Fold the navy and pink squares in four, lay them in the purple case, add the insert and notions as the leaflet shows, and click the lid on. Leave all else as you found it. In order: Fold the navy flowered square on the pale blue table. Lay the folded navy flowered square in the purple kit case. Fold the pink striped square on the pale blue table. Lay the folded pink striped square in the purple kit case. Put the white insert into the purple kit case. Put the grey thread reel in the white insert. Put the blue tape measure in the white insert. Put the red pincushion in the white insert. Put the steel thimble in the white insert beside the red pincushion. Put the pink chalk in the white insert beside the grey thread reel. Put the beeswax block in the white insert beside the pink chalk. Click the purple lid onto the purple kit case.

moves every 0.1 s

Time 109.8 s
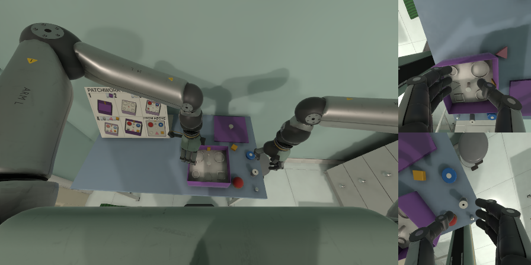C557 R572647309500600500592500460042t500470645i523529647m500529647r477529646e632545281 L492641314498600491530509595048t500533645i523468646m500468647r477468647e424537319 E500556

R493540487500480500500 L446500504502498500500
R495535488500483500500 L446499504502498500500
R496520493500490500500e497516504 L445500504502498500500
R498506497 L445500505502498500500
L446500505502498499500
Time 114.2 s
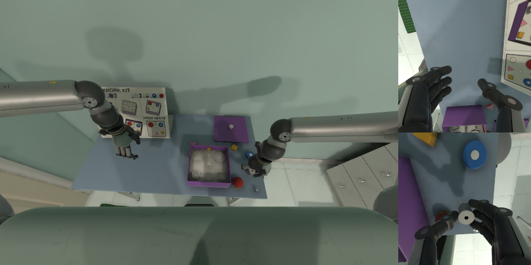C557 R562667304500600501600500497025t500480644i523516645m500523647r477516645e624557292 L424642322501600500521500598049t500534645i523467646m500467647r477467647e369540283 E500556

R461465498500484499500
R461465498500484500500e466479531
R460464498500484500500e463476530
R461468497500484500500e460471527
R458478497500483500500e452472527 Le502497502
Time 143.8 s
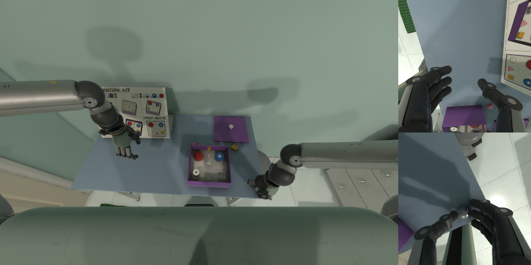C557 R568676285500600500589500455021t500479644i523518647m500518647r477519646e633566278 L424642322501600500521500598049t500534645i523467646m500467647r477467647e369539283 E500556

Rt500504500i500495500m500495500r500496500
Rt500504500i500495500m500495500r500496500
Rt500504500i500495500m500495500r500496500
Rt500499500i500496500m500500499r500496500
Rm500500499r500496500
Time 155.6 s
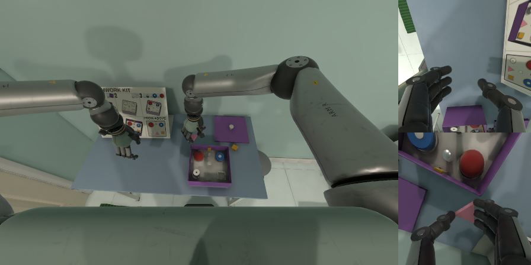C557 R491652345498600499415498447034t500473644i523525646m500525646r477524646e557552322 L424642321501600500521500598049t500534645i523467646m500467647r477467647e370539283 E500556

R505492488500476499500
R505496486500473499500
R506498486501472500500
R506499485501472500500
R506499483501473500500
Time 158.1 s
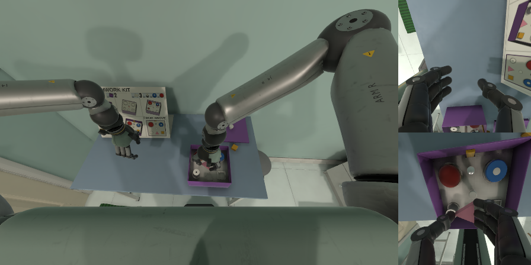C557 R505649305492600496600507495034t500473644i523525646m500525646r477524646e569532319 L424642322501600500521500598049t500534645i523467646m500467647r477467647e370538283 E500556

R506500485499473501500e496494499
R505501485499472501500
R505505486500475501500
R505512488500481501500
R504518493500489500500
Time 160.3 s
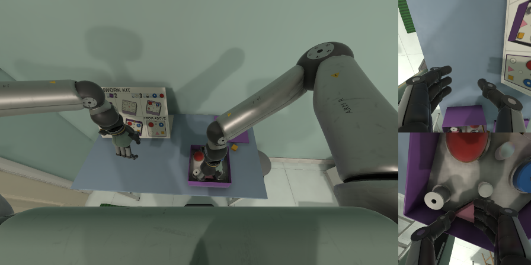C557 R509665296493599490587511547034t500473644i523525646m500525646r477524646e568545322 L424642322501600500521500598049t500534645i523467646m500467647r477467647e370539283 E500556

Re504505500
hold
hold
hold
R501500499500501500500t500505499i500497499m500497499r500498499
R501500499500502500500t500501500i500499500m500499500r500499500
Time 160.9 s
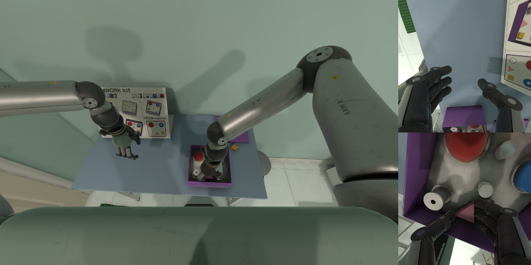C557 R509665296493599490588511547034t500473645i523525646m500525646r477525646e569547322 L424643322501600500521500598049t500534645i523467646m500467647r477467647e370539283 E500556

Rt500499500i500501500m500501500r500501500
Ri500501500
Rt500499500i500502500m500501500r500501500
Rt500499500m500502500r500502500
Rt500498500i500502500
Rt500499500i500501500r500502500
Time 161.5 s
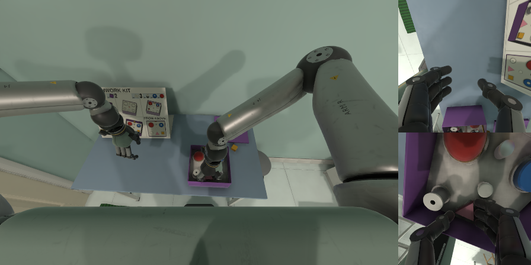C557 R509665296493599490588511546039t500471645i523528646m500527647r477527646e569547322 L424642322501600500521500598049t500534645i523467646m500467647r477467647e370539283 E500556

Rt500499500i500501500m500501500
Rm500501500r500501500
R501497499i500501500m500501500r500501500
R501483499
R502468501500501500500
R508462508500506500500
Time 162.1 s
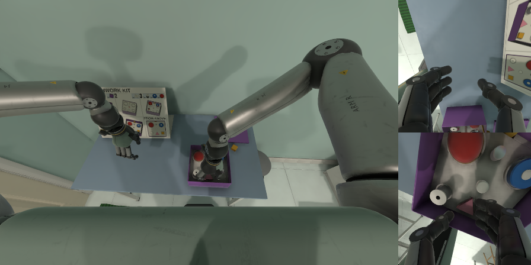C557 R509659296493599490588511546041t500470645i523529646m500529647r477529646e571542321 L424643321501600500521500598049t500534645i523467646m500467647r477467647e370539283 E500556

R517466517501513499500
R527478528501520499500
R535493535501525499500
R537500539502528498500
R537500539502528498500
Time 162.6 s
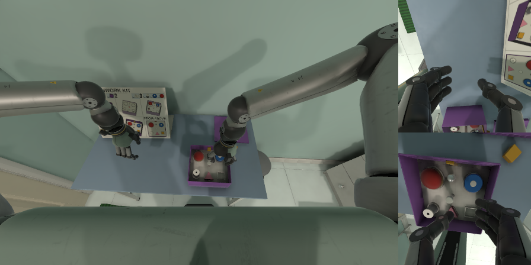C557 R523649312492600495599508509041t500470645i523529646m500529647r477529646e590534315 L424642322501600500521500598049t500534645i523467646m500467647r477467647e369539283 E500556

R536499539502527498500e533509486
R537501539501528498500e529512487
R534508535501526498500e518512492
R531515533501523498500
R525525526501518498500e505524500
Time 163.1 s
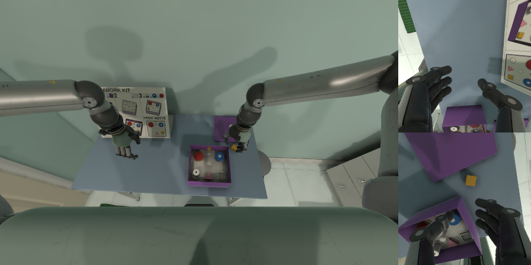C557 R541652333495600500592505461041t500470645i523529646m500529647r477529646e603539309 L424642322501600500521500598049t500534645i523467646m500467647r477467647e369539283 E500556

R519532520501514498500e504532501
R516534516501512498500
R514530513501510499500
R507516507501506500500
R503505501
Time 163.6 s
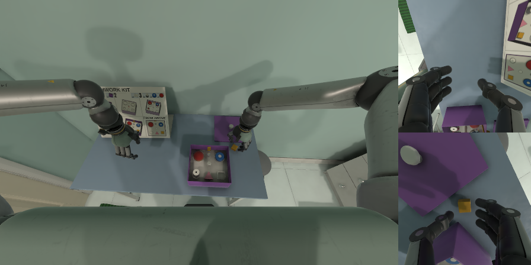C557 R549667342497600501582503443041t500470645i523529646m500529647r477529646e604551309 L424641321501600500521500598049t500534645i523467646m500467647r477467647e369538282 E500556

R500499499
hold
hold
hold
hold
R500508499500499500500
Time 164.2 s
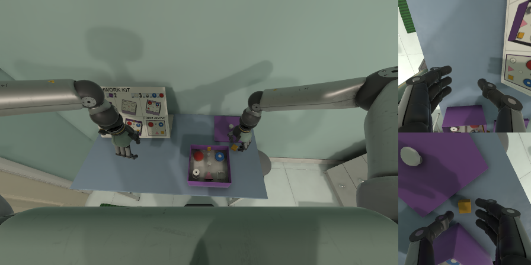C557 R549667342497600502582503443041t500470645i523529646m500529647r477529646e604551310 L424641321501600500521500598049t500534645i523467646m500467647r477467647e369538282 E500556

R499516498500498500500
R500518498
R501516499t500502500i500499500m500498500r500499500
R501511499t500505500i500495500m500495500r500495500
R500505499t500508500i500492500m500492500r500492500
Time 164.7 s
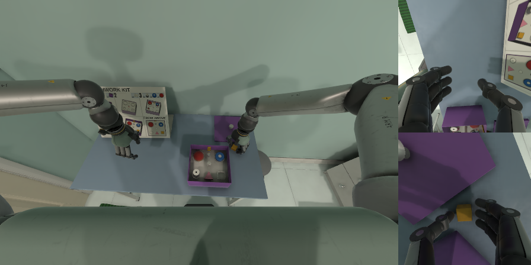C557 R549675342497600501583503444038t500471645i523528646m500527647r477527646e602556310 L424641321501600500521500598049t500534645i523467646m500467647r477467647e369538282 E500556

Rt500511500i500489500m500490500r500489500
Rt500502500i500499500m500499500r500499500
Rt500503499i500499500m500498500r500499500
Rt500506497i500499499m500496498r500499499
Rt500508497i500497499m500494498r500497499
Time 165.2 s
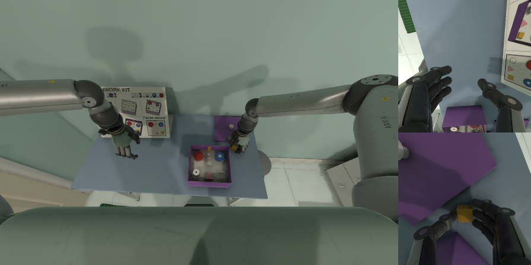C557 R549676342497600502583503444027t500478644i523521646m500523647r477521646e601557311 L424641321501600500521500598049t500534645i523467646m500467647r477467647e369538283 E500556

hold
Rt500507498i500497499m500492498r500497499
Rr500497499
Rm500491498
hold
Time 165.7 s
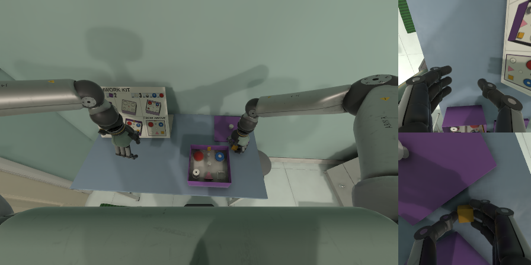C557 R549676342497600502583503444025t500480644i523517645m500523647r477518645e601557311 L424641321501600500521500598049t500534645i523467646m500467647r477467647e369538283 E500556

hold
R498484494500493500500e505496497
R495466489500486501500e511486494
R493454487501482501500e512476493
R491451484500479501500
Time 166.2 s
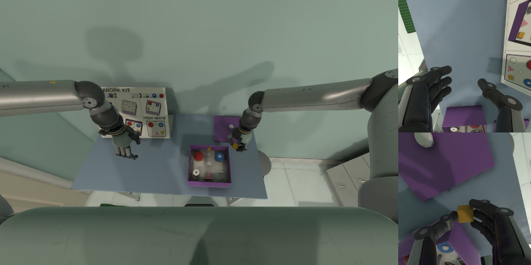C557 R547664338496600502591504459025t500480644i523517645m500523647r477518645e606551308 L424642321501600500521500598049t500534645i523467646m500467647r477467647e369539283 E500556

R490453483500479502500
R490461482499479502500
R491475483499477501500
R491487484499475501500
R490495483499474502500
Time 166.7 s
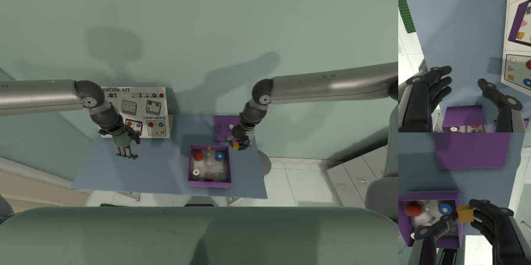C557 R541646329493600499600507506025t500480644i523517645m500523647r477518645e608541306 L424642322501600500521500598049t500534645i523467646m500467647r477467647e369539283 E500556

R490498482499473502500
R490499481499473502500m500490497r500499500e493495504
R490499481499474502500
R490499482498474502500
R489500481498474502500
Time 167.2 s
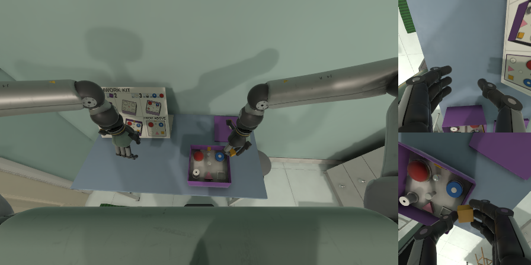C557 R536646319492599492584511553025t500480644i523517645m500523647r477518646e605539308 L424642322501600500521500598049t500534645i523467646m500467647r477467647e369539283 E500556

R489500481498474501500
R490500481498474501500
R490499481498473501500
R489499481499474501500e482495509
R489499481498474501500e481494509
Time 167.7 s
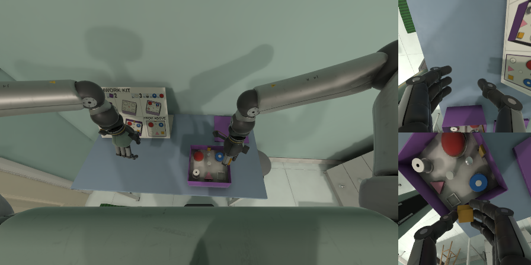C557 R530647309496599487548514586025t500480644i523517645m500523647r477518646e597538312 L424642322501600500521500598049t500534645i523467646m500467647r477467647e369539283 E500556

R489500481498474501500
R490500482498474501500
R491502484498475500500
R492511485499480500500
R494519488499487500500
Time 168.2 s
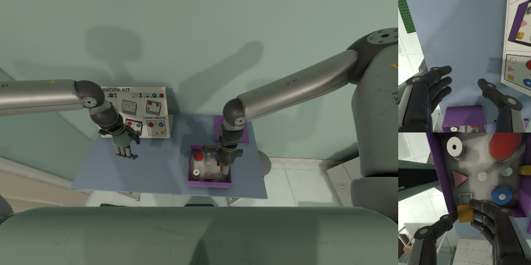C557 R525650300502599483508517598025t500480644i523517645m500523647r477518646e586537317 L424642322501600500521500598049t500534645i523467646m500467647r477467647e370539283 E500556

R498523493499493500500
R501523498
R502520499
R501515499
R501507499
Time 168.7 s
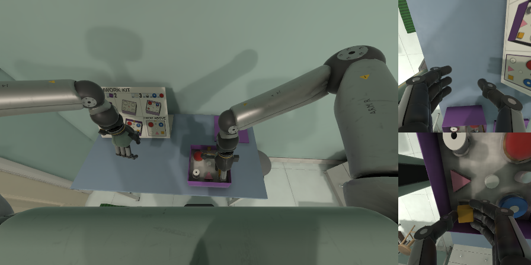C557 R524660299503598482504518598025t500480644i523517645m500523647r477518646e582546319 L424642321501600500521500598049t500534645i523467646m500467647r477467647e369539283 E500556

hold
hold
hold
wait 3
R501501499501500502500e500497499
R502502498501501505500t500505499m500489496e507493497
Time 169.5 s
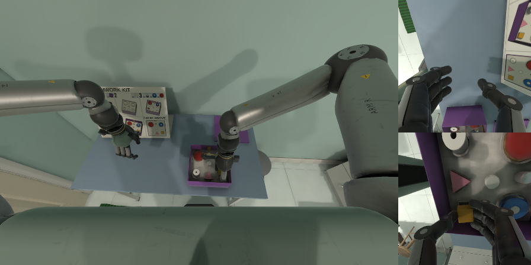C557 R524660299502598483504517598025t500480644i523517645m500523647r477518646e582545319 L424642321501600500521500598049t500534645i523467646m500467647r477467647e370539283 E500556

R503503497501501506500e507488497
R503503497501501506500e500482498
R502503498501501504500e495482500
R501503499
R500503499500500501500e496497501
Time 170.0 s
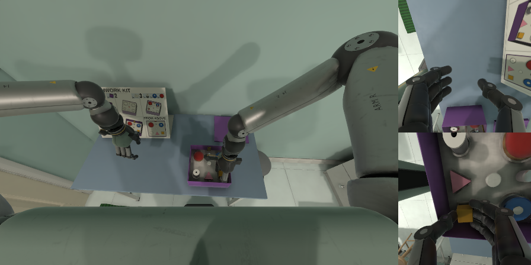C557 R525663299494599484504516599025t500478644i523517645m500522646r477518645e583539318 L424642322501600500521500598049t500534645i523467646m500467647r477467647e370539283 E500556

R501504499e496498501
R501503499
hold
Rt500508498i500499500m500491498
hold
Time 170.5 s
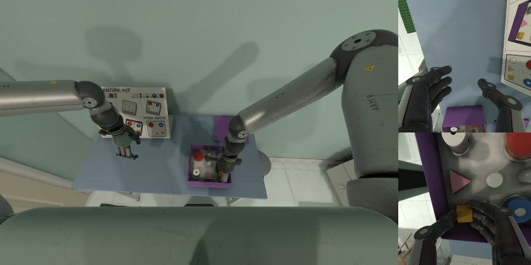C557 R525664298493598484504516599025t500478645i523517645m500522646r477517645e581539318 L424642322501600500521500598049t500534645i523467646m500467647r477467647e370539283 E500556

hold
R501500499500501500500t500504499m500495499
R501500499500502500500t500499500i500501500m500499500
Rm500500499r500501500
Rt500499500i500502500m500501500
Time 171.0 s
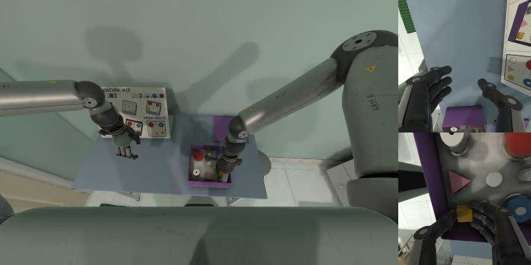C557 R525664298493598484506516598028t500477645i523517645m500523646r477518646e582539318 L424642322501600500521500598049t500534645i523467646m500467647r477467647e370539283 E500556

Rt500499500i500502500r500502500
Rt500499500i500502500m500501500r500502500
Rt500497500i500503500m500502500r500503500
hold
Rt500499500
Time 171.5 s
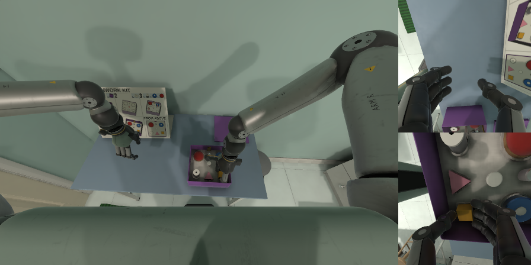C557 R525664298493598484506517598033t500474645i523521645m500525646r477521646e582539318 L424642322501600500521500598049t500534645i523467646m500467647r477467647e370539283 E500556

Rt500499500i500503501r500503501
R500497500i500503501r500503501
R500484499i500503501r500503501
R501469500t500498500i500503501m500501500r500503500
R503459507501503500500t500496500i500505501m500503500r500504500
R505458516501507499500r500504500
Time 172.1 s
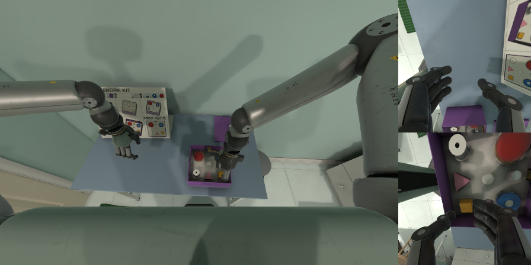C557 R525655299493598484506516598035t500473645i523524646m500526646r477525646e585530315 L424642321501600500521500598049t500534645i523467646m500467647r477467647e370539283 E500556

R510471529501515499500i500503500
R514487542502523499500t500499500
R516496548503526498500e519509494
R517500549503526497500e514512497
R516501549502526497500
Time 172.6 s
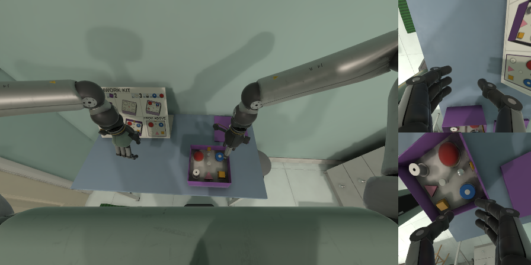C557 R532645322491599492545511588040t500470645i523528647m500528646r477528647e595527310 L424642322501600500521500598049t500534645i523467646m500467647r477467647e369539283 E500556

R515502549502526497500
R515505546502525497500
R514508544502523497500
R513512541502521498500
R512514539502520498500e492523509
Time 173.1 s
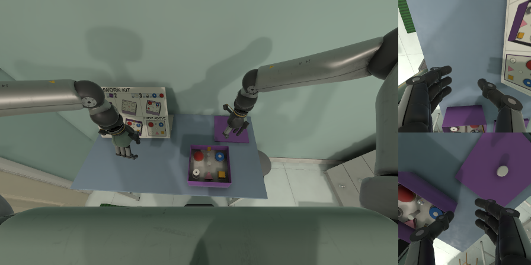C557 R538648346494600497578507563040t500470645i523528647m500528646r477528647e593533313 L424642321501600500521500598049t500534645i523467646m500467647r477467647e369539283 E500556

R512516536502519497500e489527510
R512518536501519497500
R512519536501518497500
R511518535501518497500
R510517533501517498500
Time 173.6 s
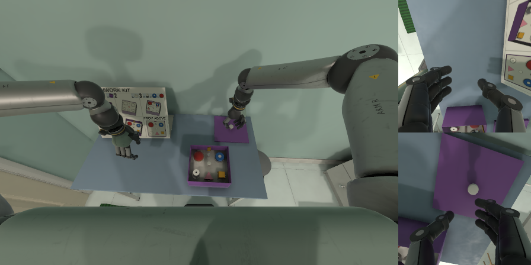C557 R545659368498600499596502528040t500470645i523528647m500528646r477528647e585546318 L424642321501600500521500598049t500534645i523467646m500467647r477467647e369539283 E500556

R510515530501516498500
R507508517501510499500
R502502505
hold
hold
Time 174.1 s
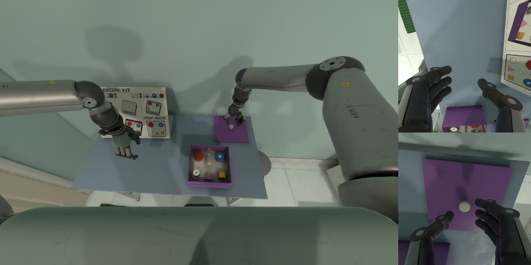C557 R547663377500600500599500513040t500470645i523528647m500528646r477528647e579552320 L424642321501600500521500598049t500534645i523467646m500467647r477467647e369539282 E500556

hold
R501499499
hold
hold
hold
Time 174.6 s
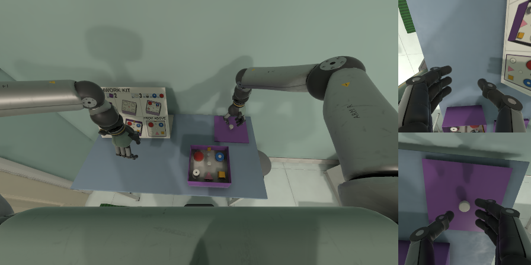C557 R547663377500600500599500513040t500470645i523528647m500528646r477528647e579551320 L424642321501600500521500598049t500534645i523467646m500467647r477467647e369539282 E500556

R497493482500501500500t500496500i500504500m500503500r500504500
R492488466500502500500t500493500i500507500m500507500r500507500
R490484455500503500500t500490500i500510500m500510500r500510500
R489483451500503500500t500489500i500511500m500511500r500511500
R488483449500503500500t500490500i500509500m500509500r500509500
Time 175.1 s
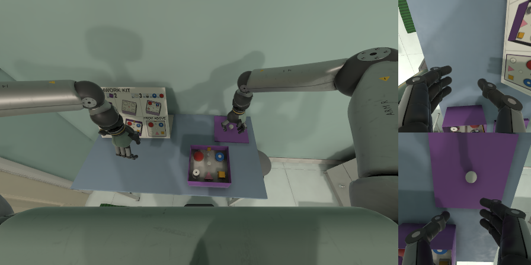C557 R543656357500600501600500509060t500461645i523539647m500539646r477539647e590545316 L424642321501600500521500598049t500534645i523467646m500467647r477467647e369539283 E500556

R487485448499503500500
R487488448499503500500e511492494
R487490448499503500500e506493496
R487493448499503500500
R487496448500503500500
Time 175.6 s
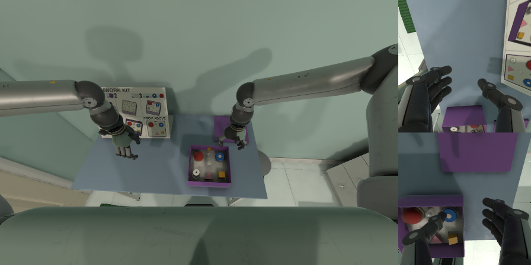C557 R536651329500600500600500503069t500456645i523542647m500542646r477542647e597541313 L424642321501600500521500598049t500534645i523467646m500467647r477467647e369539283 E500556

R487499446500503500500
R487500447499503500500
R487500447499503500500
R488502449500502500500e485506508
R491513464500502500500e484513508
